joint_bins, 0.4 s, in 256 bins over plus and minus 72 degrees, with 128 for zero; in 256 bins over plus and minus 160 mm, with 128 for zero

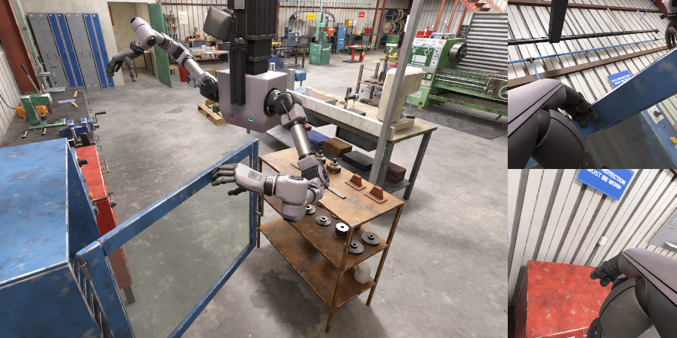R joints 34 118 111 -96 91 -107, 354 -501 1574, 23 -6 -97, 49 -85 17, 96, tips 15 -12 123, 26 105 124, 5 106 125, -16 106 122, -40 102 103. L joints 26 40 79 -56 73 113, 534 288 1372, 28 -77 -57, -31 49 -81, 59, tips 15 -10 125, 24 -83 126, 5 -84 125, -14 -85 122, -36 -84 110. Torso joints 672. Base. Camera 1078 795 1842, -71 -51 -49, -59 81 1

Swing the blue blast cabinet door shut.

128 128 128 128 128 128 255 128 128 128 128 128 128 128 128 128 128 128 128 128 128 128 130 107 143 97 112 136 160 128 128 128 128 128 128 128 128 128 128 128 128 128 128 128 128 128 128 128
